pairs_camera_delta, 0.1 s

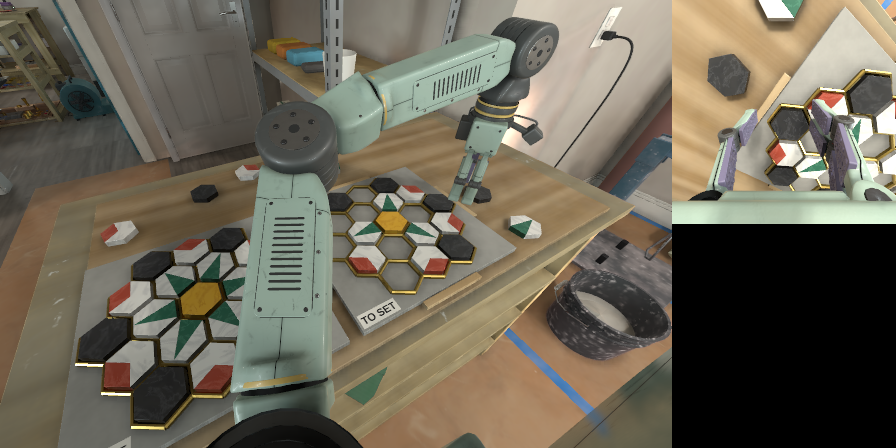R 269 -82 569, 0 72 69, -43 62 -65, 68. Base. Head -26 43. Camera 418, 0 -73 -69

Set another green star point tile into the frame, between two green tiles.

position x=+44 y=+15 z=-12 rotation rx=-0.1 ry=+6.5 rz=+5.8 | base forward=+0 left=+0 turn_left=+0.0 | head pan=+0.1 tilt=+0.0
